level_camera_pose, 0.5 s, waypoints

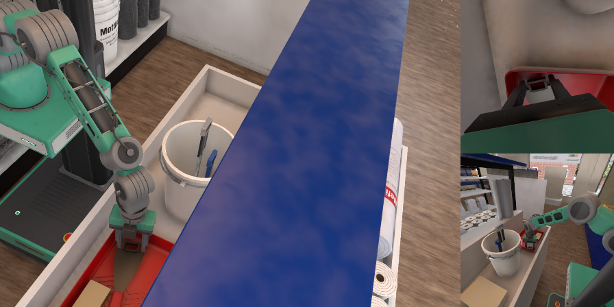R -88 998 464, -1 99 -10, 100 0 -9, 56. Camera 1019, 15 76 64, 98 -19 0
R478750366499599490600500491056

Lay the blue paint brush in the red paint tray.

R480716365514597479592479467059
